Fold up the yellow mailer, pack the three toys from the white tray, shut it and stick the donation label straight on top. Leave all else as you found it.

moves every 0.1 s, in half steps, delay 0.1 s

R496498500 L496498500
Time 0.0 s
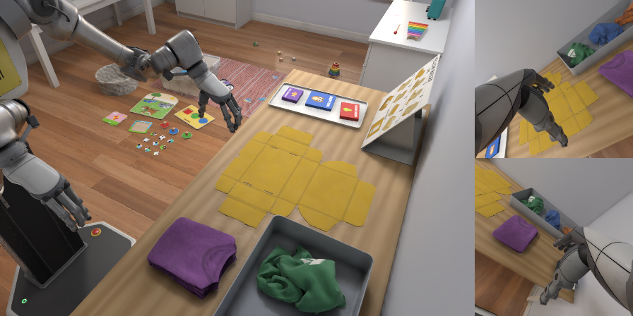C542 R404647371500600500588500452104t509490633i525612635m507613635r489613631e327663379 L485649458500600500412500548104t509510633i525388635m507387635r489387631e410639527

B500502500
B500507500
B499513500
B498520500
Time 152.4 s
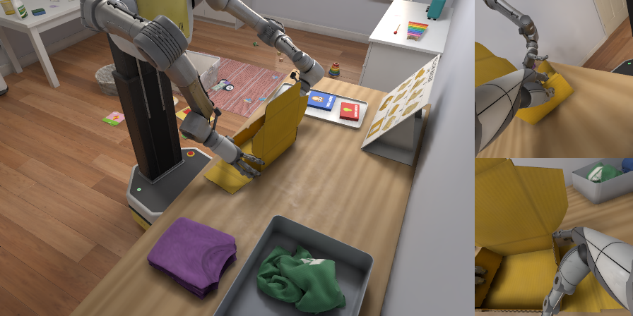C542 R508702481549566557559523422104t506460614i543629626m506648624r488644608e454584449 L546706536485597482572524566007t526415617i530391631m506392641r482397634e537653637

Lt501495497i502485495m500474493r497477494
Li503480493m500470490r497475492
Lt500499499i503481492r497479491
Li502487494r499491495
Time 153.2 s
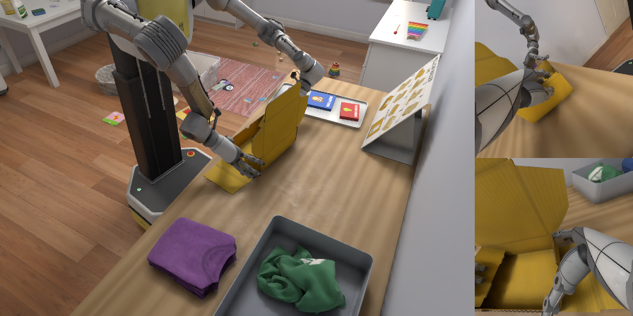C542 R508702481549566557559523422104t506460614i543629626m506648624r488644608e453584449 L547705536485597481571524566035t526413617i534364621m506360631r479368625e537653638

L498498498505500494500t500498499
L496494498515500485500i500504503
L496490498524500478500t500499499i499504502
L496490498526500476500t501498498i499504502
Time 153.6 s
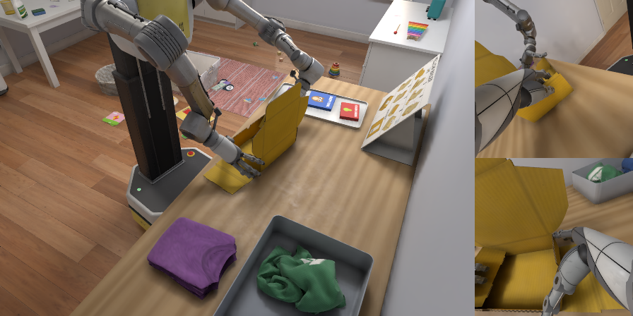C542 R508702481550566557558523422104t506460614i542629626m506648624r488644608e453584449 L547704537493599490572512568033t526413617i534368623m506360631r479368625e539651637

L494492495526500476500
L494494495526500474500t500499499
L494494497526500474500t501498498
L496494498526500474500t501497497i500503502
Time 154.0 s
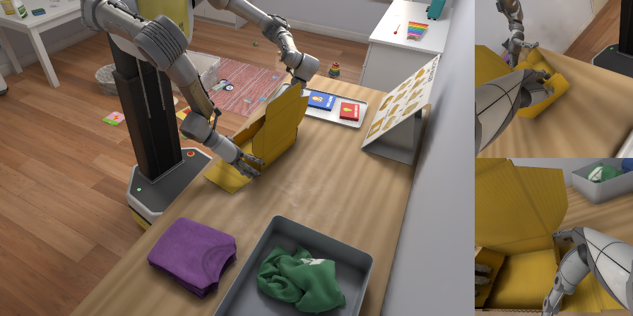C542 R508702481550566557558523422104t506460614i542629626m506648624r488644608e454584449 L548703537510599508573487568033t526413617i533369624m506360631r479368625e543647632

L496496498520500480500
L496498498511500489500
hold
hold
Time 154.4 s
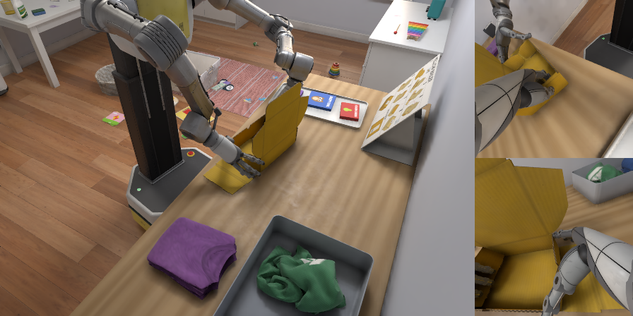C542 R508702481550566557558523422104t506460614i542629626m506648624r488644608e454584449 L548702537518597517571475566031t526412616i533370624m506360631r479368625e545646628

Lt500498499i500501501m500504502r501505503
Lt500499500i499500500m500513505r502513506
Li500500499m500513505
Lt500499499m500513505r501512504
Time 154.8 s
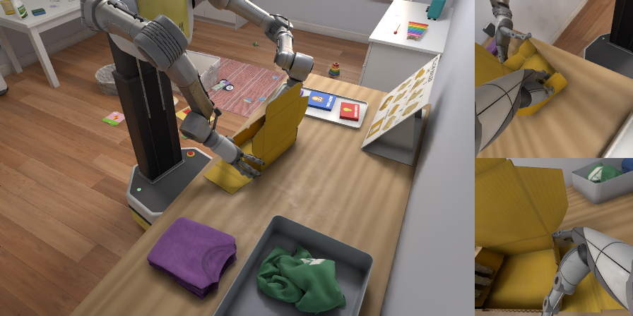C542 R508702481550566557558523422104t506460614i543629626m506648624r488644608e454584449 L548702537518597517571475566028t526413617i533370624m506367634r480376629e545646628

Li500501500m500500501r500499500
Li499505503m500504502r500503501
Lt501496497i499511506m500511504r501509503
Lt501495496i498514506m500518505r502516505
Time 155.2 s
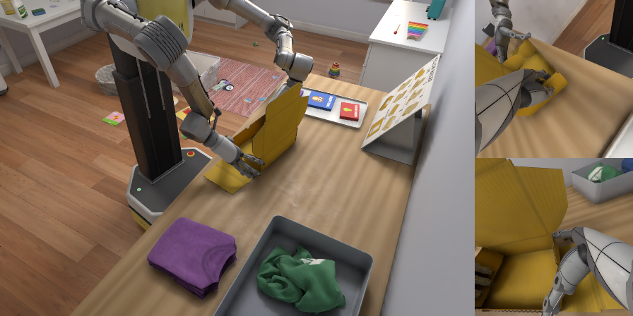C542 R508702481549566557558523422104t506460614i543629626m506648624r488644608e454584449 L548702537518597517571475566026t526413617i533373625m506370636r480378630e544646628

hold
Lt501496497i498516505m500519504r502518504
Li498517505m500519504r502517503
Li498517504m500519503r502517503
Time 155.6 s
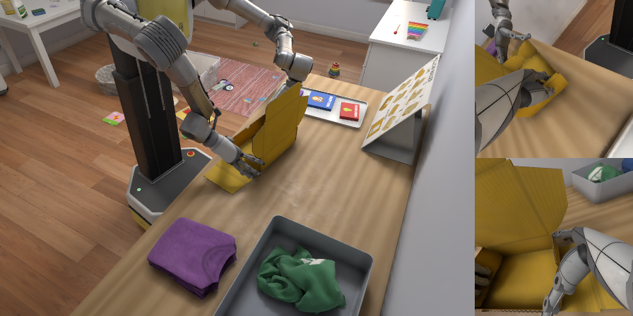C542 R508702481550566557558523422104t506460614i543629626m506648624r488644608e454584449 L547702537518597517572476565019t526415619i532381629m506379639r481387633e544646628

Li498516504m500519503r502517502
Li497516503m500518502r503517502
Lt502493494i497517503m500519502r503517502
Li499517502m501518501r503515501
